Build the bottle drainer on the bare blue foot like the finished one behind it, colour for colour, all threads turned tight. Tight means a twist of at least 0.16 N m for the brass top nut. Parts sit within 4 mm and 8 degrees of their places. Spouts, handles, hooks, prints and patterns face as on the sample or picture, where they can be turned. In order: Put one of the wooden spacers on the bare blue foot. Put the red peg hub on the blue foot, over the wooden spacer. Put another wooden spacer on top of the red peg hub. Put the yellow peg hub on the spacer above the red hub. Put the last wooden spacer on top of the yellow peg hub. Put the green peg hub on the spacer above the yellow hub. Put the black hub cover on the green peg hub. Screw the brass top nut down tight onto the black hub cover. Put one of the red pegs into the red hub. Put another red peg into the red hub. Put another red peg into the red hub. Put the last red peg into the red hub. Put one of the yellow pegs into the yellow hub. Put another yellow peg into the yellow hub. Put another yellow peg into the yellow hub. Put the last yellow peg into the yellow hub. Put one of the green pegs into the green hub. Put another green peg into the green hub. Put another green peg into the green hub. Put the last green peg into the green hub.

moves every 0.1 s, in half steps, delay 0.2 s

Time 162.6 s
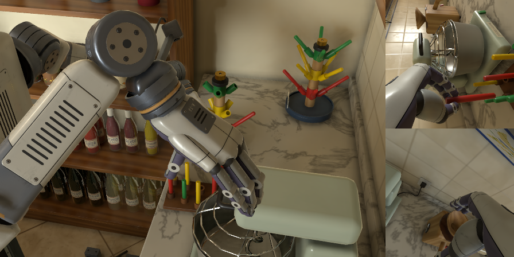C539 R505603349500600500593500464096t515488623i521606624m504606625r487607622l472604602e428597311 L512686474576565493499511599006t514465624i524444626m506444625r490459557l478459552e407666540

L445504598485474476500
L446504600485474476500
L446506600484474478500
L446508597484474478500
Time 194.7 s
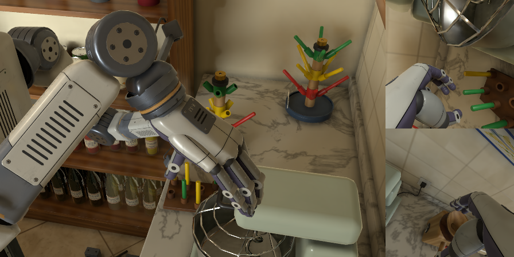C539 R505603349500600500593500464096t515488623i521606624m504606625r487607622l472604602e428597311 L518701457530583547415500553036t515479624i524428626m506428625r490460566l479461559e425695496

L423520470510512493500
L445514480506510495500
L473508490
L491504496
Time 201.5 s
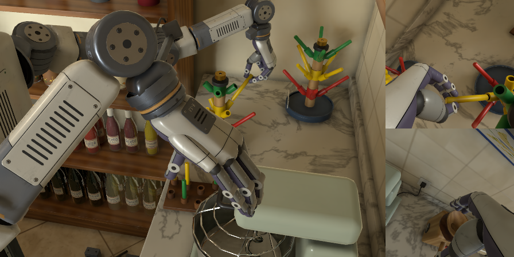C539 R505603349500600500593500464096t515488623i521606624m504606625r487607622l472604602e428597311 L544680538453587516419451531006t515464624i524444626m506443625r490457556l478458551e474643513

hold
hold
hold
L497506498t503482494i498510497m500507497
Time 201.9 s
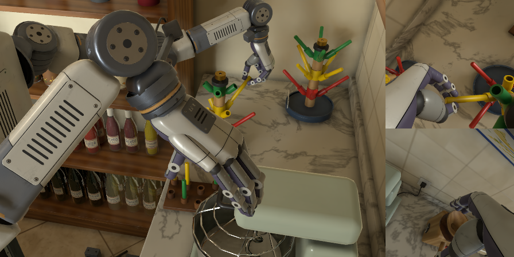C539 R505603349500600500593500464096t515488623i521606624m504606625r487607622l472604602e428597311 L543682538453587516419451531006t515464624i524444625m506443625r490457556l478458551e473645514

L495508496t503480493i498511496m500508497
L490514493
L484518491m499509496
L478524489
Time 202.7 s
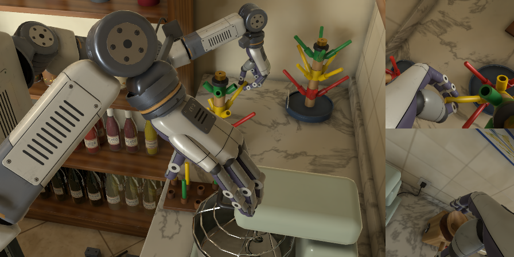C539 R505603349500600500593500464096t515488623i521606624m504606625r487607622l472604602e428597311 L539685536454587516418451531005t513464624i524445625m506443625r490457556l478458551e468652515

L503500502
L501500506500496503500
L498500506502492501500
hold
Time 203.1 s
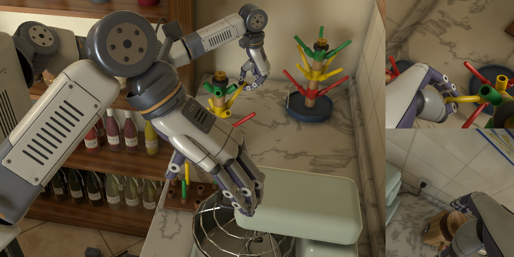C539 R505603349500600500593500464096t515488623i521606624m504606625r487607622l472604602e428597311 L540685536453587515419450530005t514463624i524444625m506443625r490457556l478458551e469651515

L500500503
hold
hold
L500500500t504485495i498509497m500507497
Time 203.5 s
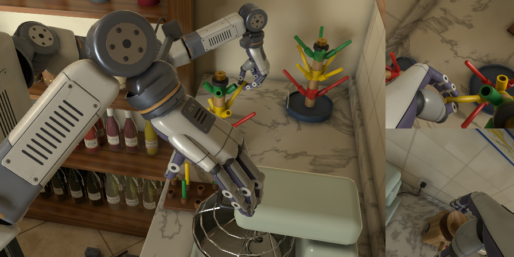C539 R505603349500600500593500464096t515488623i521606624m504606625r487607622l472604602e428597311 L539685537452587514418450528005t514463624i524444626m506443625r490457556l478458551e469651515

Lt501495499i499503499m500502499
Lt500501500i500499500m500499500
L503496500t500503500i500497500m500497500
L512480497t500504500i500495500m500495500
L520462490498502499500t501514499i501482500m500486499r500502504l501502503
L517446467498510493500t501512500i500486500m500487500l500501503
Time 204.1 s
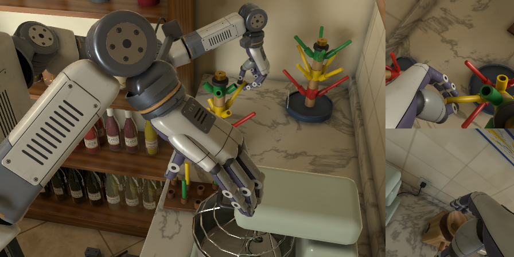C539 R505603349500600500593500464096t515488623i521606624m504606625r487607622l472604602e428597311 L540685537452587514418450528010t514466624i524442626m506441625r490457556l478458551e470649515

L509442444498520489500i499491499m500492500r500502507l500501504
L496448428497528483500t500502500r500500504l500501502
L488458422496532482500r500500502l501502504
L481464419496534482500r500500502
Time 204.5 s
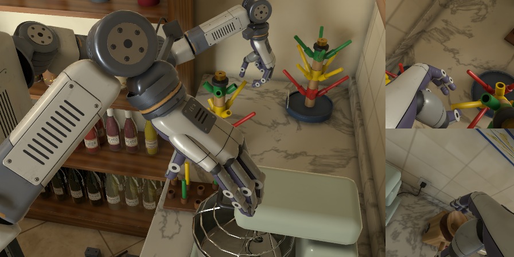C539 R505603349500600500593500464096t515488623i521606624m504606625r487607622l472604602e428597311 L543674529459589518418455536035t515478624i524428625m506428625r490459561l478459555e471650513

L481464419496534482500r500500502e483530500
L481464419496534482500r500500502l500500502e479518515
L481464419496534482500r500500502e481506523
L481464419493534482500e482500524
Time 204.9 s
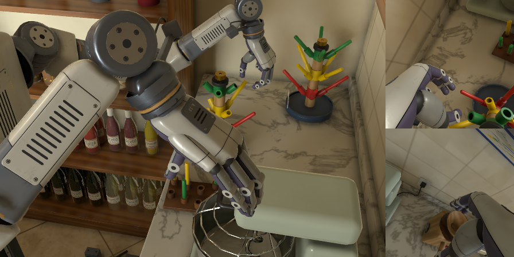C539 R505603349500600500593500464096t515488623i521606624m504606625r487607622l472604602e428597311 L540666512476594524424467556035t515478624i523428625m506428625r490459564l479461558e467657513

L482464420493534482500r500501501e485492526
L482466420494534481500e488488526
L481468421494534481500e491484526
L483472423493534482500e491482526
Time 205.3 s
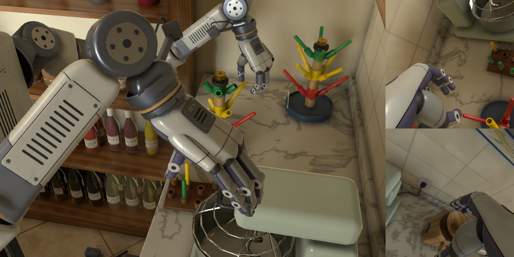C539 R505603349500600500593500464096t515488623i521606624m504606625r487607622l472604602e428597311 L537659496495597525437478574035t515478624i523428625m506428625r490460566l478461559e464656518

L483480425493534482500e489482524
L484494434494534481500e489498514
L485510439494534481500
L489528447494534481500
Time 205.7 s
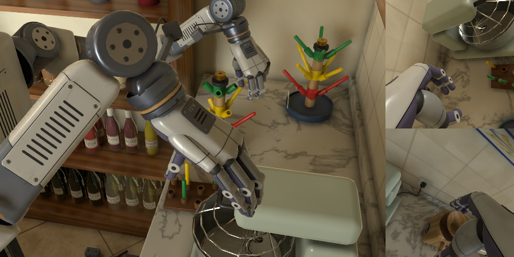C539 R505603349500600500593500464096t515488623i521606624m504606625r487607622l472604602e428597311 L534654480514597520455488588035t515478624i523428625m506428625r490460566l478461559e462653522

L490540453494534481500
L490558460496534482500
L491570466496534482500
L491580468494534481500
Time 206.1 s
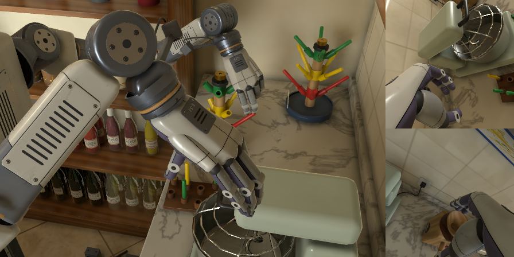C539 R505603349500600500593500464096t515488623i521606624m504606625r487607622l472604602e428597311 L532660469531594512476496597035t515478624i523428625m506428625r490460566l478461559e457661521

L491584471494534481500
L492586474497534480500
L493584472497534480500
L491588471495534479500
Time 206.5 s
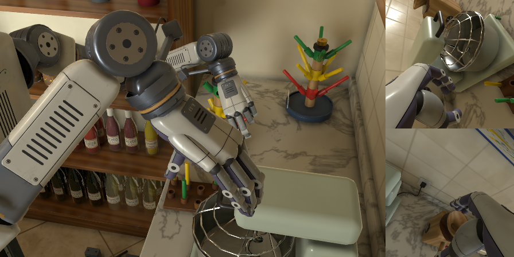C539 R505603349500600500593500464096t515488623i521606624m504606625r487607622l472604602e428597311 L530676462545590500500500600035t515478624i523428625m506428625r490460566l478461559e449670521

L491586471494534481500
L492584474496534482500e472534477
L493578475497532483500
L495564479498526486500
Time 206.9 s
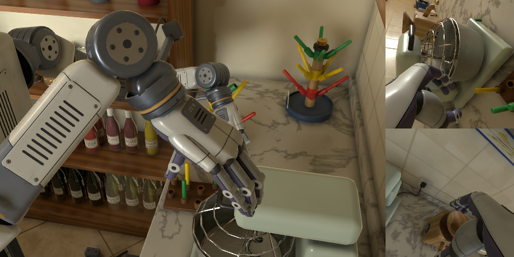C539 R505603349500600500593500464096t515488623i521606624m504606625r487607622l472604602e428597311 L529694455555582485524502597035t515478624i523428625m506428625r490460566l478461559e442677518

L498544486498518489500
L500522493
L500508497500504497500
hold
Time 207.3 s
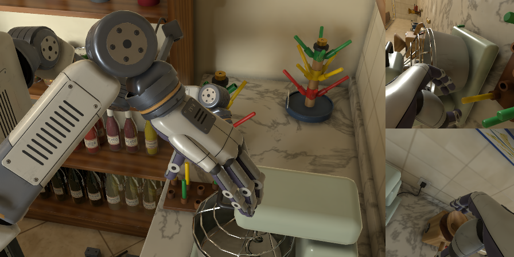C539 R505603349500600500593500464096t515488623i521606624m504606625r487607622l472604602e428597311 L529705451559577474540500592035t515478624i523428625m506428625r490460566l478461559e440680515

L500498500500500500500
L501502498t500496500i500504500m500504500
L508518496i500510500
L515536494t500496500m500504500
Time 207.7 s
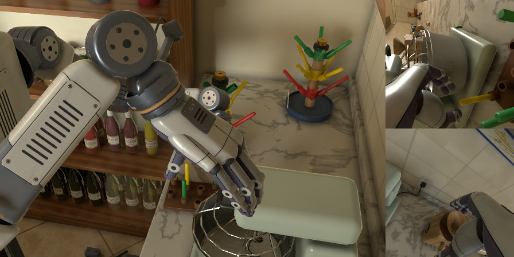C539 R505603349500600500593500464096t515488623i521606624m504606625r487607622l472604602e428597311 L529706451559576474540500592034t515477624i523428625m506429625r490460566l478461559e440681515

L518542493t500496500i500504500m500504500
L515536494i500502500m500504500
L509524494t500497500m500504500
L505512496t500499500i500501500m501500500
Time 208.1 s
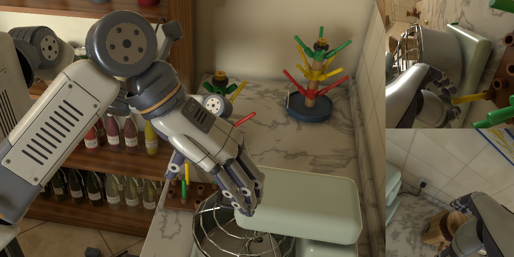C539 R505603349500600500593500464096t515488623i521606624m504606625r487607622l472604602e428597311 L532713450559577474540500592022t515472624i523437625m506435625r490460566l478461559e441682511

Lt500495499i500503500m500502500r500500499l501500499
Lt500499500i500499500m500501500r500499500l501500500
Lt500495499i500502499m500503499r500500499l500500499
Lt500499500i500499500m500501500r500500501l500500501
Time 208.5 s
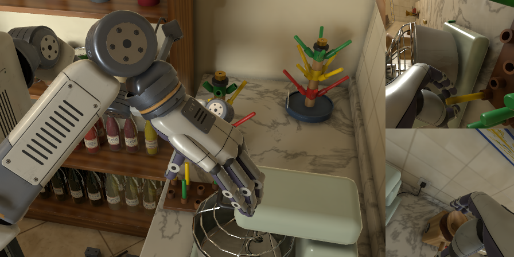C539 R505603349500600500593500464096t515488623i521606624m504606625r487607622l472604602e428597311 L532715449559577474540500592016t515469624i523438625m506437625r490460565l479461559e441682510

Lt500498501i500503501m500504501
Lt500498501i500502501
Lt500497500i500504500m500505500
Lt500495500i500506500m500506500
Lt500499500m500506500
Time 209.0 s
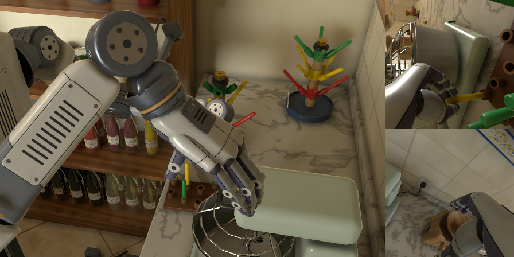C539 R505603349500600500593500464096t515488623i521606624m504606625r487607622l472604602e428597311 L532715449559577474540500592010t515466624i524441626m506441626r490460566l479461560e441682511

Lt500498499i500501499m500501499
Lt500493498i499501499m500502498r500500499l500500499
Lt501487496i499502498m500503497r500500497l501500497
L500498500t501487496i499505498m500505497
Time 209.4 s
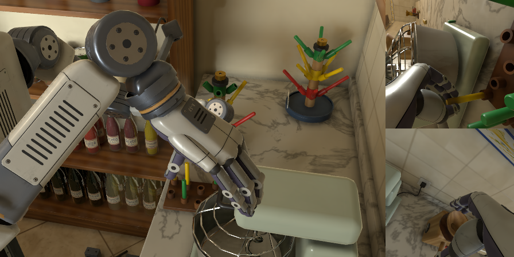C539 R505603349500600500593500464096t515488623i521606624m504606625r487607622l472604602e428597311 L532715449559577474540500592008t515466625i524443625m506443626r490460566l479461560e441682511

L500478500r500500497l501499497
L499454502i499506498m499506497r500500497l501500497
L495426506501500498500r500500497
L485412516505502496500r500500497l500500498
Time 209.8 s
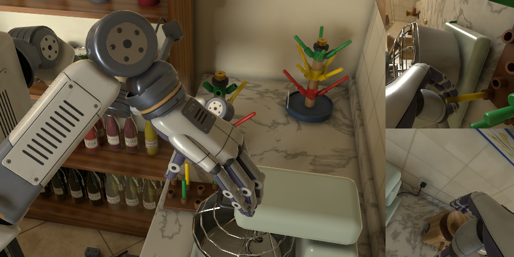C539 R505603349500600500593500464096t515488623i521606624m504606625r487607622l472604602e428597311 L532710449559576474540500592006t515464624i524443625m507443625r490460562l479461556e442681512

L466414539514506488500
L448426564521510481500m500506498r500499497l500499498
L437434575524512478500e448462576
L434438576524514478500e442460572
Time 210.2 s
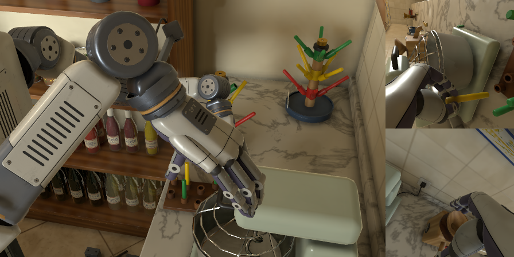C539 R506603348500600500593500464096t515488623i521606624m504606625r487607622l472604602e428597311 L526693457564574479543489590006t515464624i524443625m506444625r490460559l479460553e439675523

L433444577524514478500r499499498l500499499e434462566
L432448582525512476500e424466556
L430458585525512476500e413482540
L427466588527512477500r500499499l500499499e406498523
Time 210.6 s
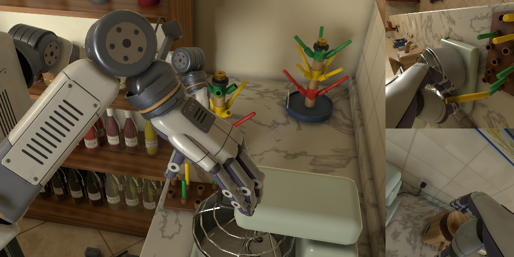C539 R505603349500600500593500464096t515488623i521606624m504606625r487607622l472604602e428597311 L513681473574565484547467582006t515464624i524443625m506444625r490459557l479459552e426667536

L426478590527512477500
L427484592527512477500
L427492592525512476500
L433498590523510479500
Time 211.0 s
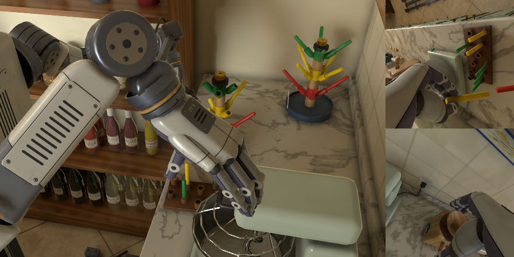C539 R505603349500600500593500464096t515488623i521606624m504606625r487607622l472604602e428597311 L498675491583555488547445569006t515464624i524443625m506444625r490458556l478458551e405668538

L462512571516506485500
L493522547510502493500
L507520525
L506510509
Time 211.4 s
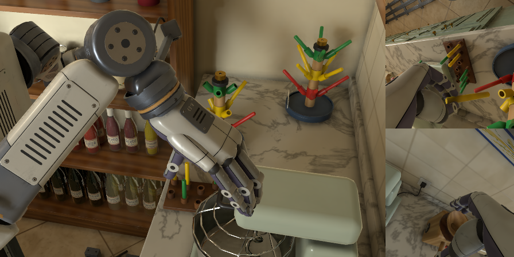C539 R505603349500600500593500464096t515488623i521606624m504606625r487607622l472604602e428597311 L490676505588546489543432559006t515464624i524443625m506444625r490458556l478458551e389671535

L503504502500500500500
hold
hold
L512510504
